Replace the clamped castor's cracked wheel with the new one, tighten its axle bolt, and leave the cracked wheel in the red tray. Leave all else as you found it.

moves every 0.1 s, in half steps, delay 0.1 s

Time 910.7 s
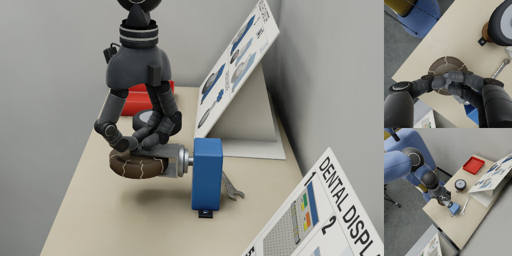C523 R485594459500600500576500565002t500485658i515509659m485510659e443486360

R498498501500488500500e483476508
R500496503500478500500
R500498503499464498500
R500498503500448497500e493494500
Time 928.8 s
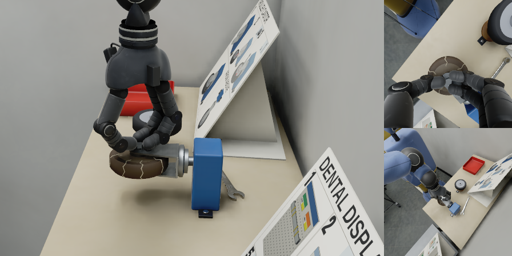C523 R485594459500600500577499564005t500483659i515510660m485510660e443487359

Rt500502500i500498500m500498500
Rt500506500
Rt500501500i500500501m500500501e496496501
R497498502500498500500t500502499i500499499m500499499e491486505
R498498504500492500500e486478508
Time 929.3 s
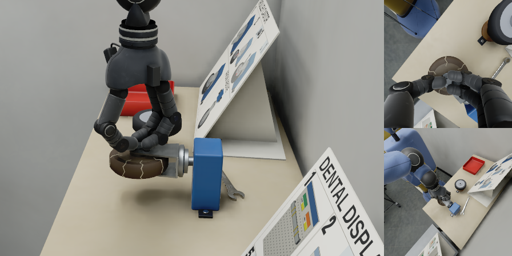C523 R485594459500600500577499564000t500486659i515507660m485508660e443487359

R500498503500484500500e486482505
R500496503500470500500t500501500
R498498501500454500500t500501499
R498498501500434500500e493494500
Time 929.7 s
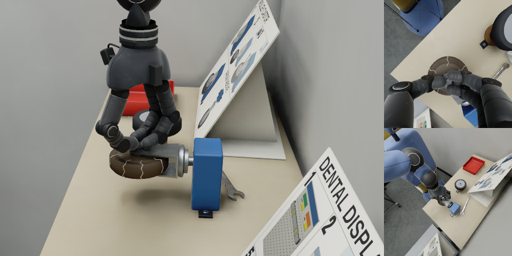C523 R485594459500600500568500573000t500485658i515507659m485507659e440483361

R497498502499416498500t500502499
R498498504500410497500t500502499e492490503
R498498504500410500500t500503499i500498500m500499500
R497498502500408500500m500499500e505506496
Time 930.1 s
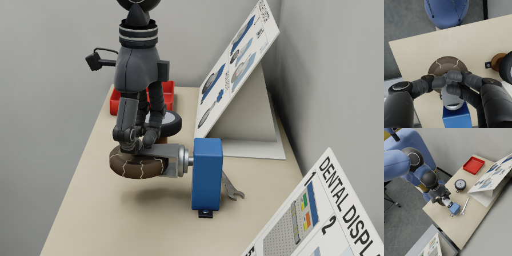C523 R485594459500600500517500599000t500485658i515507659m485507659e438480362

R498500504500408500500
R498500504499406498500e497498500
R496500505499406498500
R495500504500406500500e492490503
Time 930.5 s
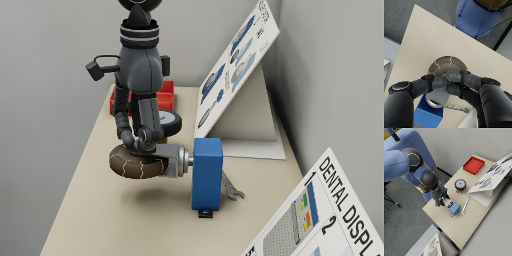C523 R485594459500600501450500587000t500486658i515505659m485507659e438480362

R495500504500406500500
R495500504499406498500e492488506
R495500504499404498500
R495500504500406500500e492490503
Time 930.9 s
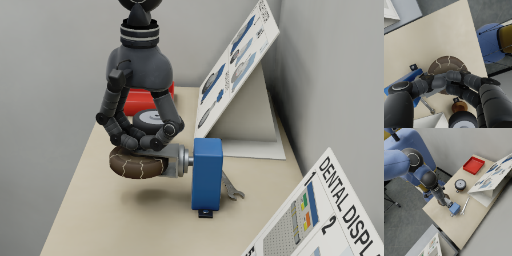C523 R485594459500600501406500533000t500485658i515505659m485506659e436477364

R495500504500404500500
R495500504502404499500e491490505
R494500502502404499500
R494500502499404498500
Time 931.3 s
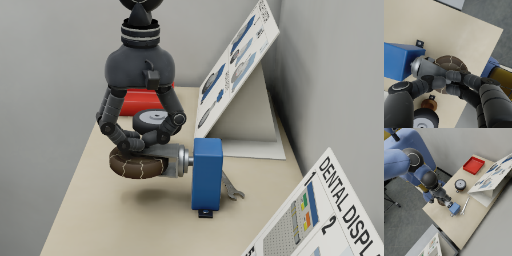C523 R485594459500600501407500464000t500485658i515505659m485506659e434474365

R494502502499406498500e493488510
R494502502499406498500
R494500502500406500500e490488507
R494500502500404500500
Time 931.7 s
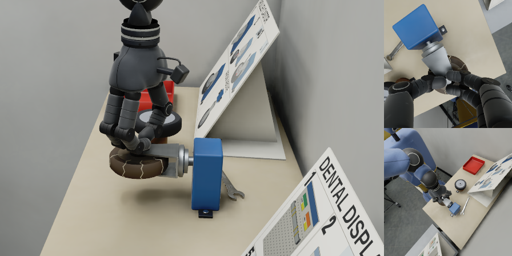C523 R485594459500600500453500412000t500486658i515505659m485506659e432471368

R493500500502402499500e490488507
R494502499502400499500
R494502499499400498500e490488510
R496502501499400498500
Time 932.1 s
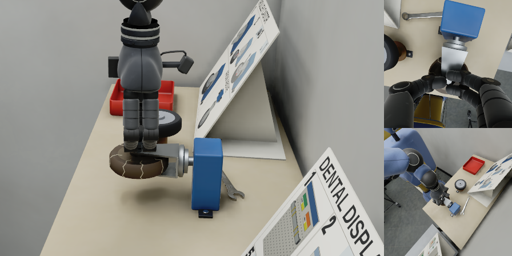C523 R485594460500600501524501403000t500486658i515505659m485506659e429467370

R496502501500402500500e490486513
R497502500500402500500
R497502500499402498500
R497502500500424500500e492490506
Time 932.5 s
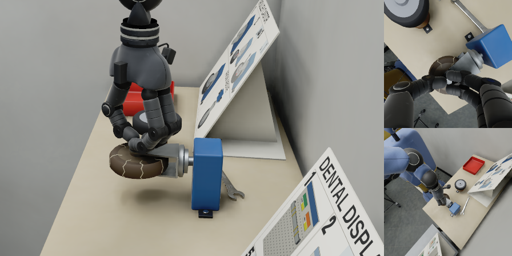C523 R485594460500600500584500445000t500487658i515506659m485506659e426464373

R497502500500464500500
hold
R497502500500500500500
hold
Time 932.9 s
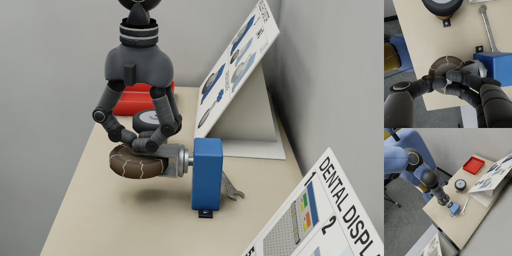C523 R485594459500600500597500477000t500487658i515506659m485506659e425462375

hold
Ri500500499
Rt500498500i500506500m500506501
Rt500494501i500512501m500512501
Rt500492502i500513502m500513502
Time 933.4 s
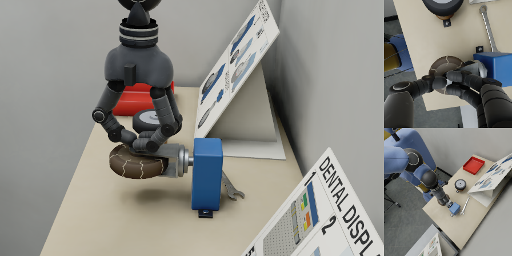C523 R485594459500600500597500477000t500486657i515508659m485509659e425462375

Rt500493501i500509501m500509501
Rt500497500
hold
hold
R500496503500506500500e510512490
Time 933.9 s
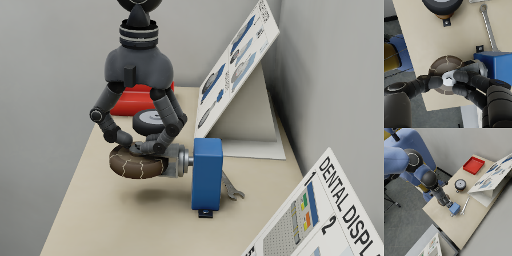C523 R485594459500600500597500477018t500479658i515519660m485520660e425462375

R500492503500516500500e520526477
R498494501500532500500e535546460
R498496501500552500500e540552460
R498498501500570500500
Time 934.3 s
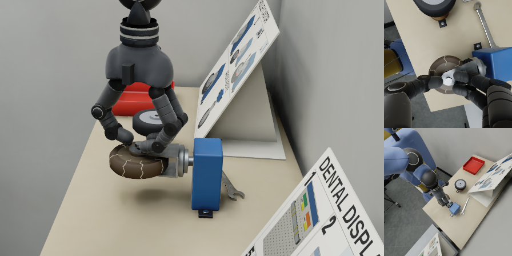C523 R485593459500600500594500465019t500479658i515519660m485520660e429467370

R498496504498584501500
R496496505498592501500
R497498502498594501500e513518490
R498498501500596500500
